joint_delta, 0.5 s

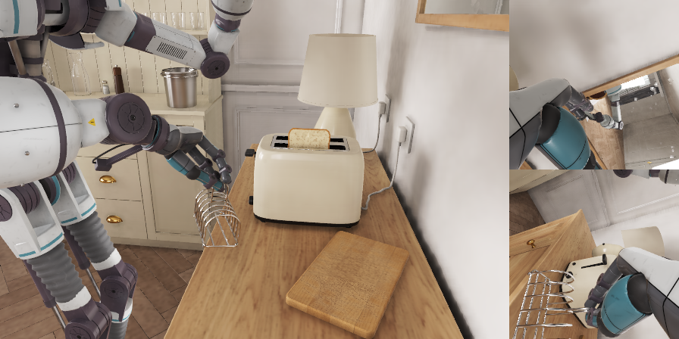R joints 36 76 -51 138 50 -26 -31, 487 -175 159, 64 10 -76, 4 99 16, 0, tips 21 47 152, 30 63 154, 6 63 154. L joints 62 47 -8 122 64 -69 119, 656 213 689, 39 -92 2, -88 -37 28, 119, tips 21 14 152, 30 -130 154, 6 -130 154. Torso joints 553. Camera 662 -878 484, -13 91 -38, 99 14 0

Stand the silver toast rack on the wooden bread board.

R594469472409622490413500t502507498i500496498m500499499 L502501501501501499501500
